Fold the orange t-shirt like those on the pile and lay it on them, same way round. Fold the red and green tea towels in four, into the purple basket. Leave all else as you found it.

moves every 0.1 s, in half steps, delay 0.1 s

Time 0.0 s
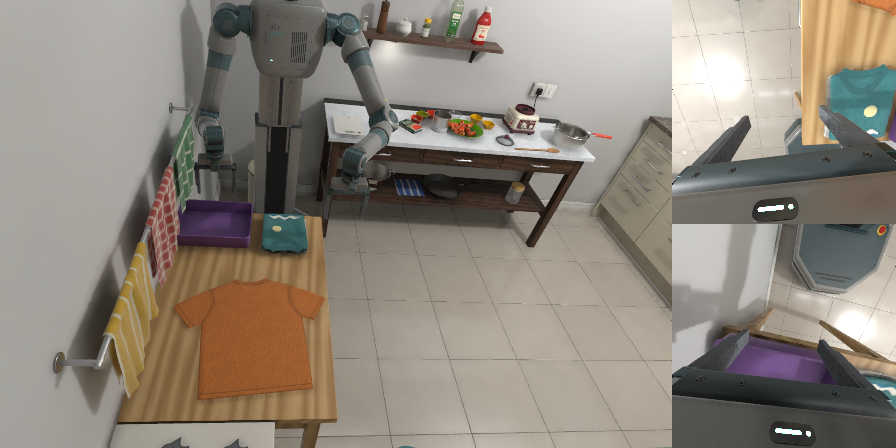C541 R415793621500600500599500516128e391752698 L544775578500600500401500484128e578709656

R500498502 L500498502
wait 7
R502492504 L501494516
R504484508 L502492534
R505474512e473492489 L507486560
R507464516e433480476 L510482581
R507456518e404466463 L511480597
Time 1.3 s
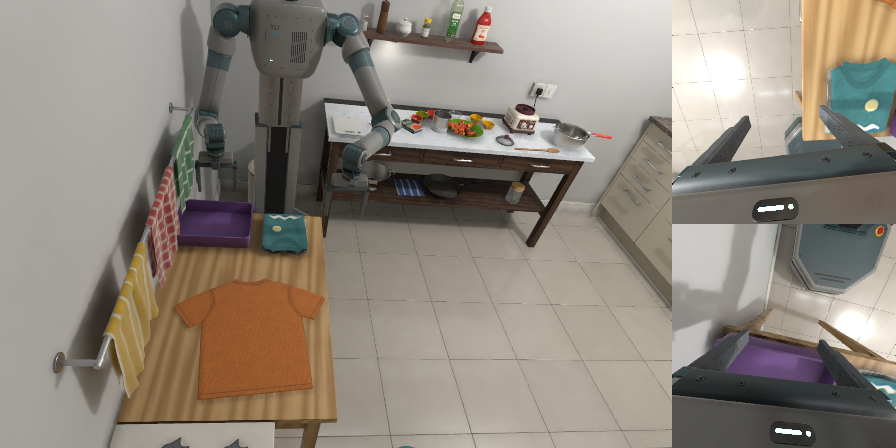C541 R415791622500600500599500516128e390752698 L545773584500600500401500484128e581710659

R509454521e400460457 L510478605
R502502502500500498500 L491502477500500500500
hold
hold
L497502482
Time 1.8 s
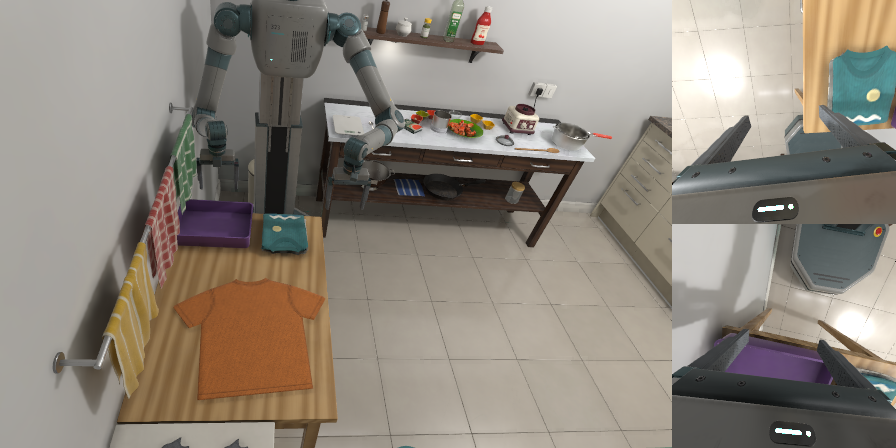C541 R416789623500600500599500516128e386751697 L545773588500600500401500484128e585712664

hold
R498496504
B501503499
B502509497
B504516495
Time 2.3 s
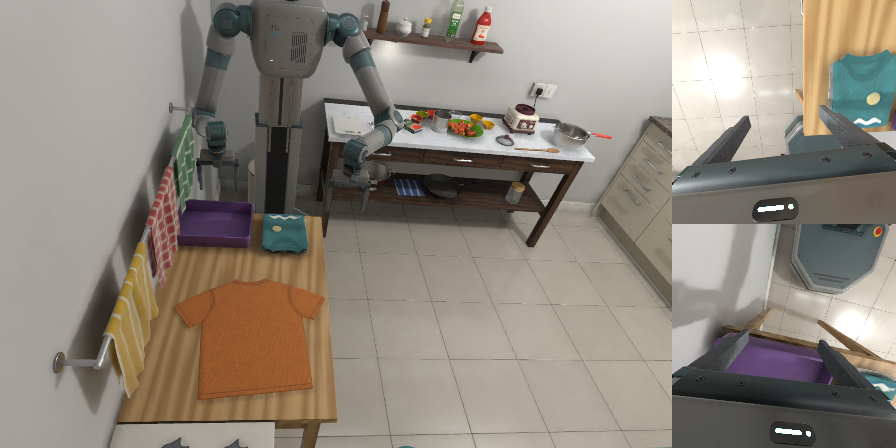C541 R417789622501600500599499515128e387751697 L546773587500600500401500484128e585711663

B506524493
B509532492
B511539490
B512545488
B513551486
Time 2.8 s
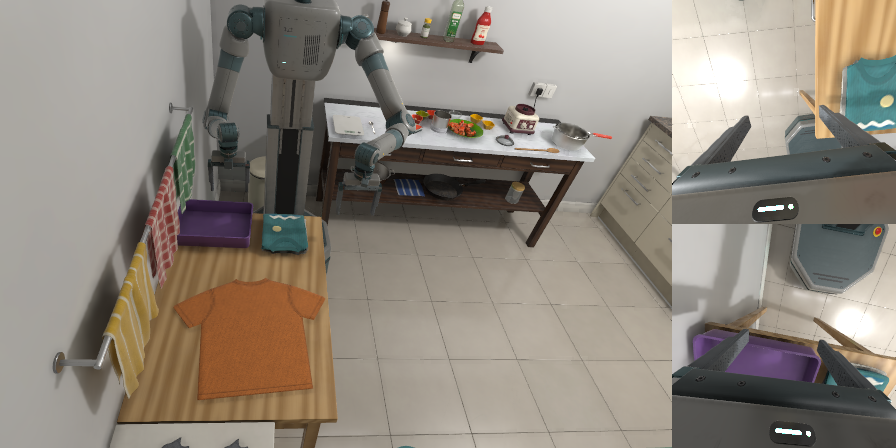C541 R430789622501600500599499512128e400751698 L558773582500600500401500487128e597711658

B515556485
B517560483
B518563482
B518566482
B519568482
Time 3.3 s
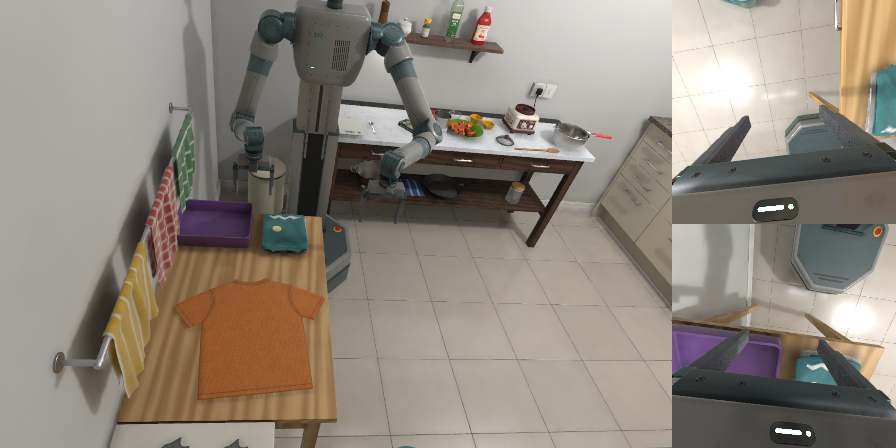C541 R455789621501600500600499506128e429751698 L581773573500600500400500494128e623711646

B519569481
B519568481
B518567481
B518566482
B518564482
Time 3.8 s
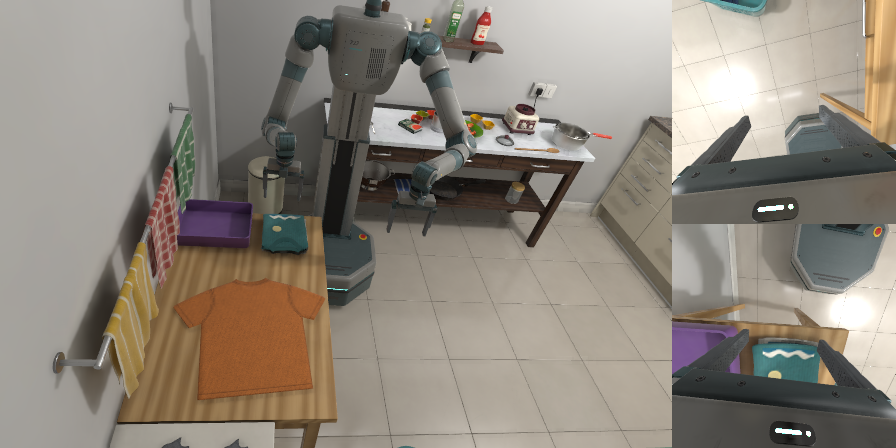C541 R488789617500600500600500498128e471751695 L609773559500600500400500501128e660711628

B517560483
B515555485
B513550487
B512545488
B511539489
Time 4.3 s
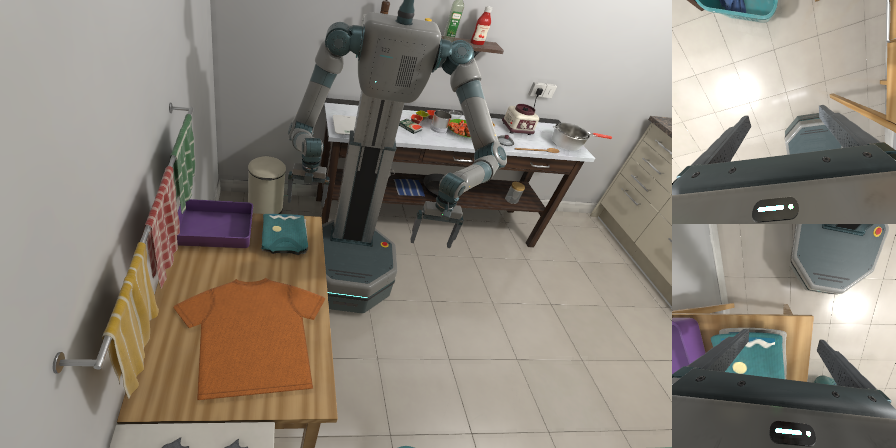C541 R510789612500600500600500493128e494751692 L628773549500600500400500507128e680711616

B509531491
B506524493
B504517495
B502509497
B502503498
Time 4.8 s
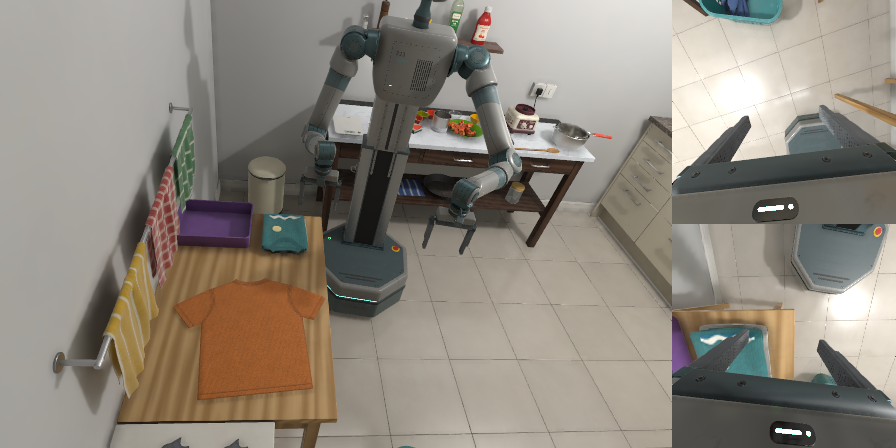C541 R521789610500600500600500491128e509751690 L637773543500600500400500509128e693711607

B505504494
B512510487
B519517480
B525522473
B530527467
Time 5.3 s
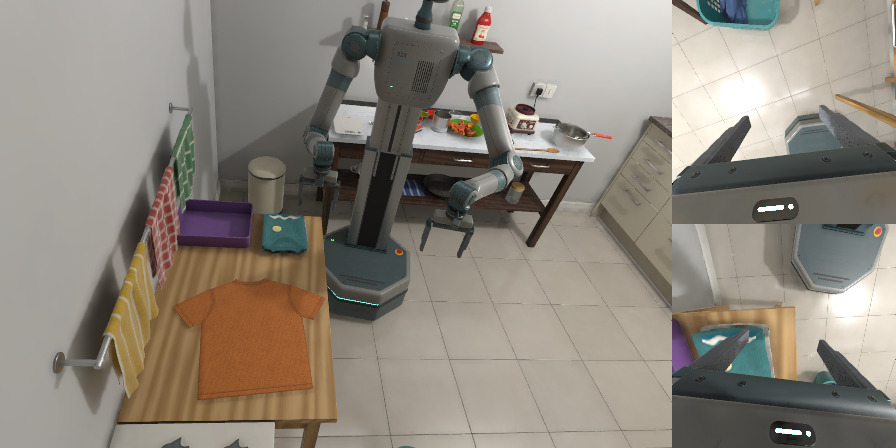C541 R520789608501600499599499486128e513751688 L633772536500600499401500514128e692711599

B535531461
B540534456
B544537451
B547540447
B550542444
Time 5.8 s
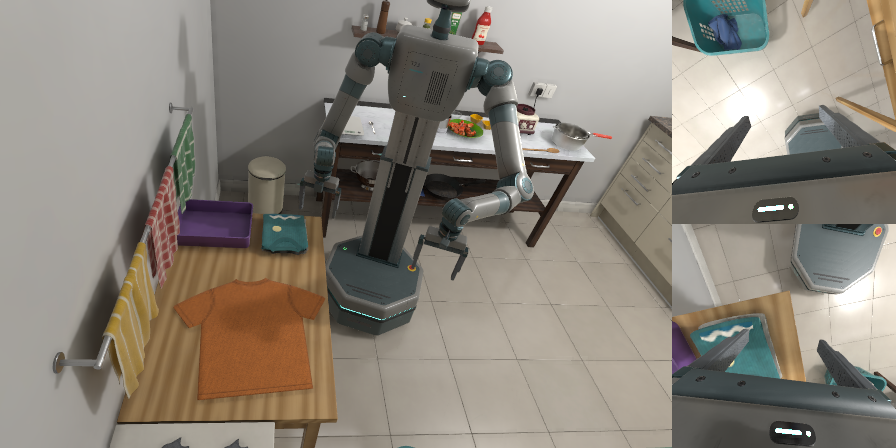C541 R520789598500600499595499470128e525751679 L620773509500600499405500530128e689711564

B553544442
B554545441
B554545440
B554545440
B553545441
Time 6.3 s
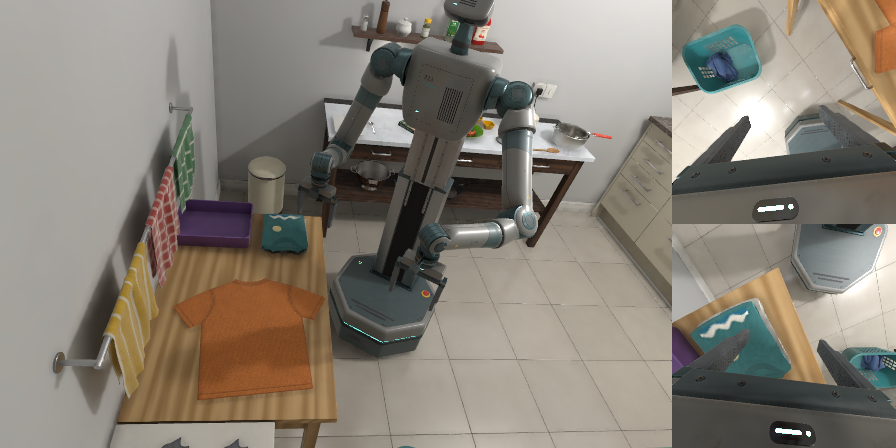C541 R517789586500600500587500450128e539751665 L595773477500600500413500550128e675711517

B551543443
B549540446
B546538450
B541535455
B536532459
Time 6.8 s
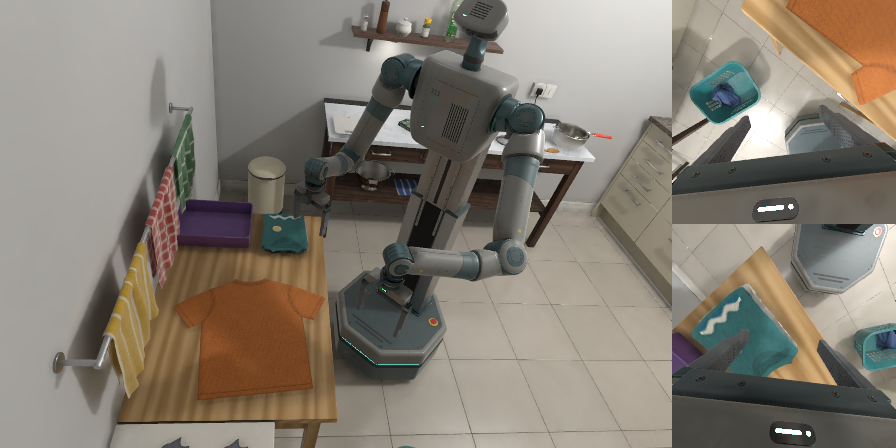C541 R512789576500600500575500433128e550751649 L566773454500600500425500567128e651711475

B531527465
B526523471
B520518478
B514513484
B507506491
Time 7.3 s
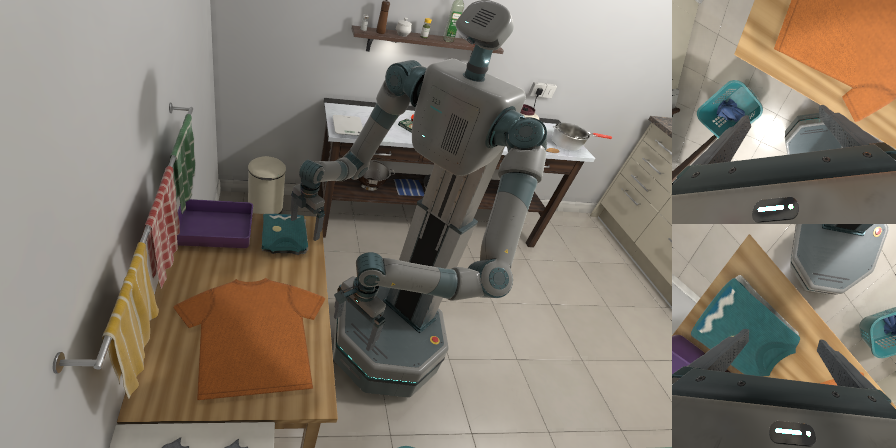C541 R508789571500600500567500425128e555751638 L548773443500600500433500575128e634711453

B504502496
B507503496
B515507492
B524511487
B533514484
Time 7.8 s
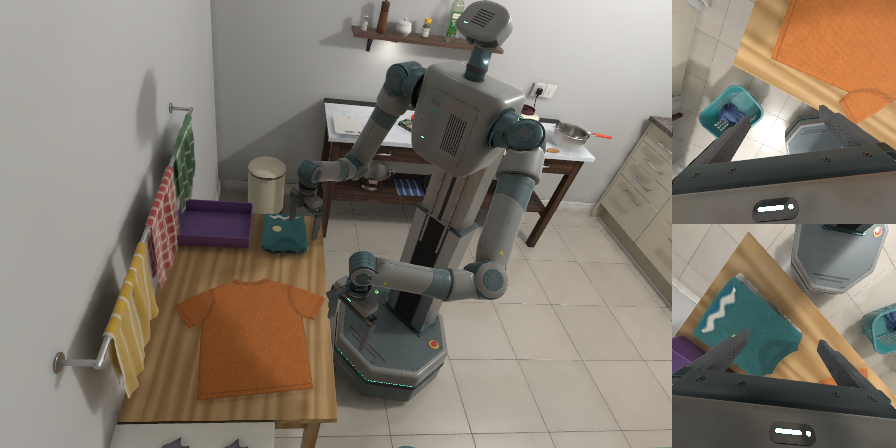C541 R506789571500600499564499424128e554751635 L542772442499600499435500576128e628711448

B540517480
B545519477
B549521474
B553522472
B555522471
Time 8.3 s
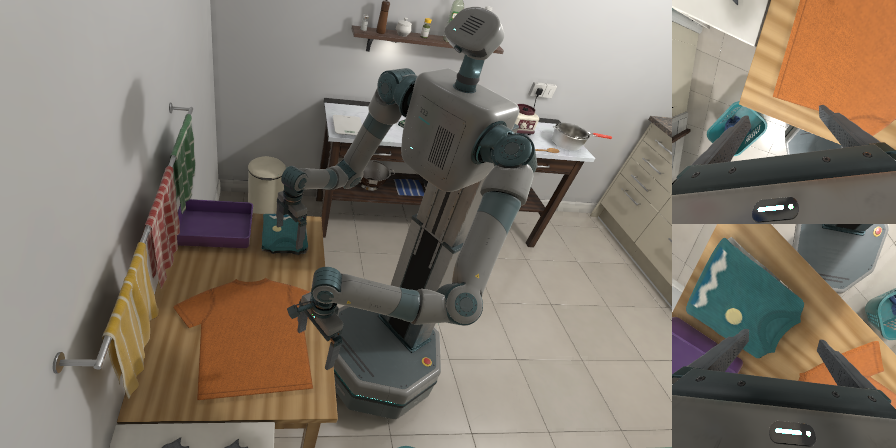C541 R493789558500600499558500418128e547751619 L518773426500600500442500582128e606711428

B555522471
B554522471
B552522473
B548520475
B542518478
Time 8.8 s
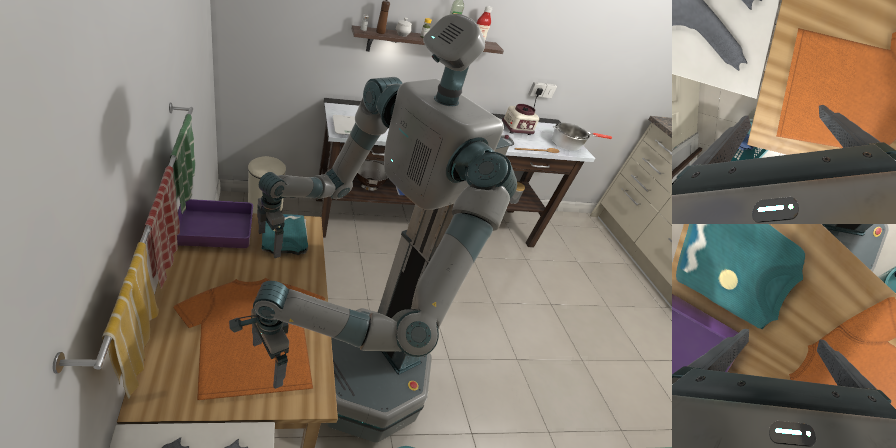C541 R475790545500600500549500413128e536751601 L486773412500600500451500587128e574711404

B536515481
B529512484
B521509488
B512506493
hold
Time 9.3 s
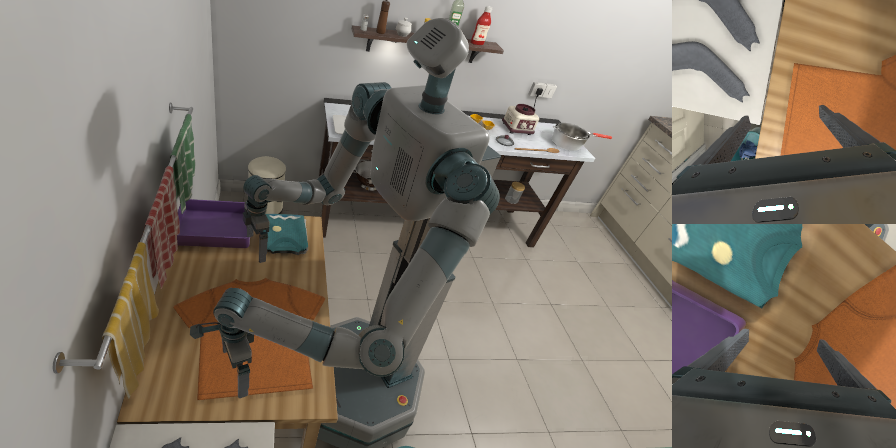C541 R465790539500600500543500410128e528751589 L468773405500600500457500590128e552712390

hold
hold
hold
hold
hold
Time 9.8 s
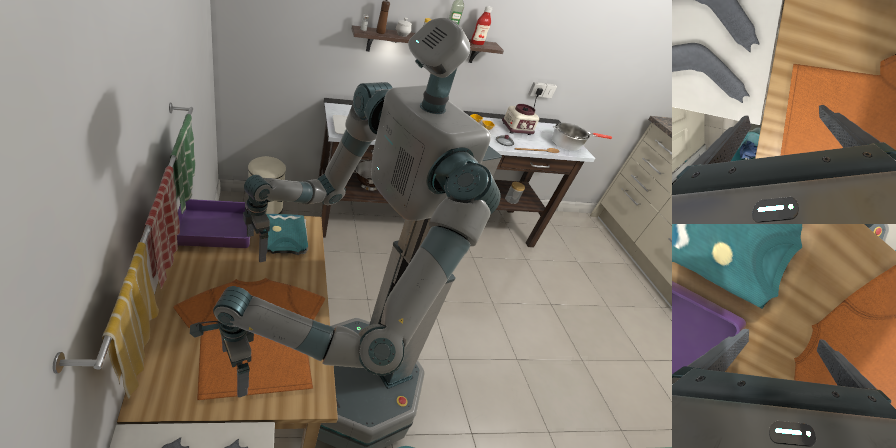C541 R465789539500600499543500410128e528751589 L468772406500600500457500590128e552711390

hold
hold
hold
hold
hold
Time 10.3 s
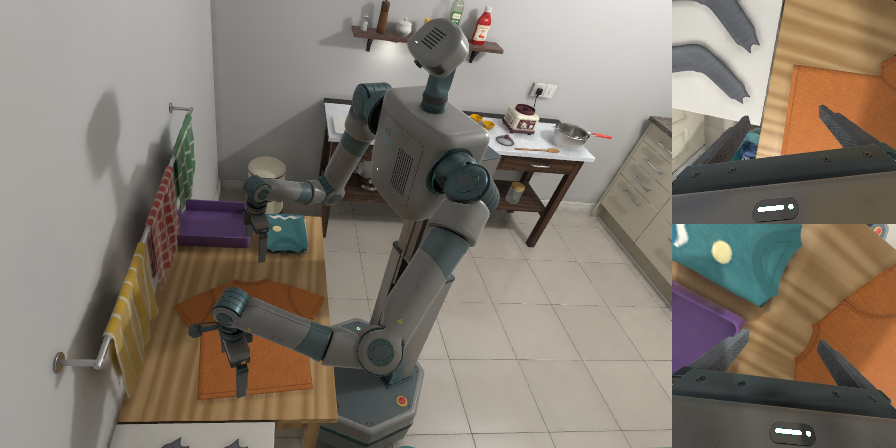C541 R465789539500600499543500410128e528751589 L468773405500600500457500590128e552711390

hold
E491509
E473527
E460540
E462538
hold
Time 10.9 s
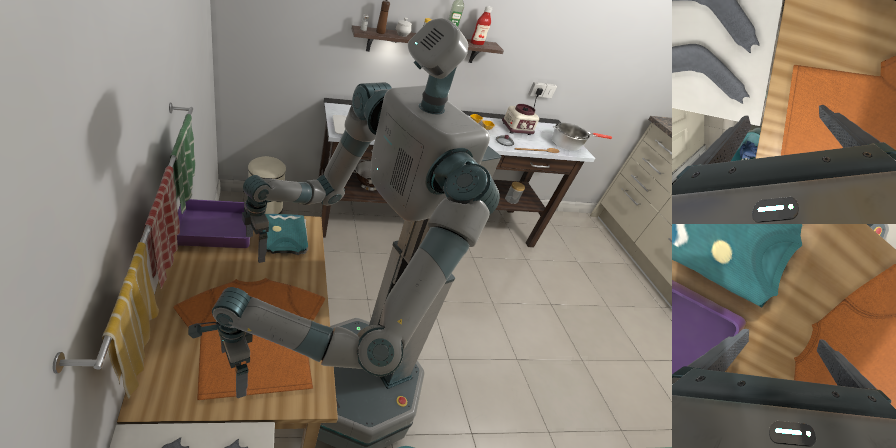C541 R465789539500600499543500410128e528751589 L468773405500600500457500590128e552711390

hold
hold
hold
hold
hold
R502498500500500500460 L502498500500500500460
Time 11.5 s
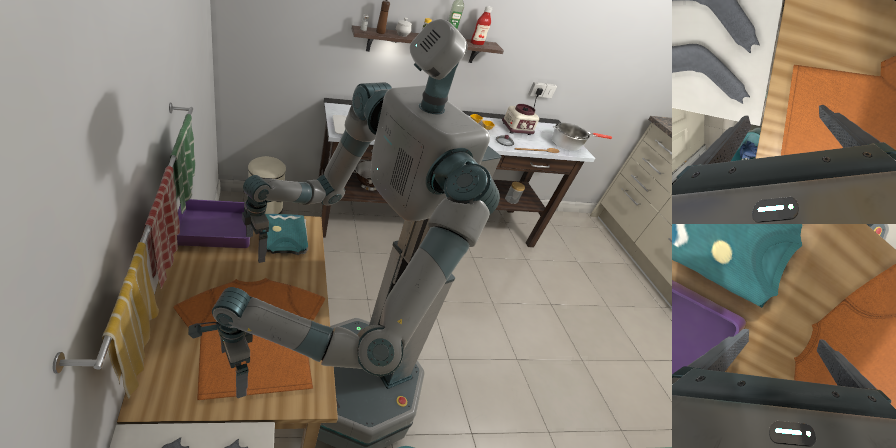C541 R465789539500600499543500410128e528751589 L468773405500600500457500590128e552711390

R507498497500498500460 L506498503500504500460
R510498492500494500460 L507498505500508500460
R517498485500490500460 L511498508500514500460
R520498477500486500474 L515498509500520500468
R527498472500480500500 L520500512500526500500
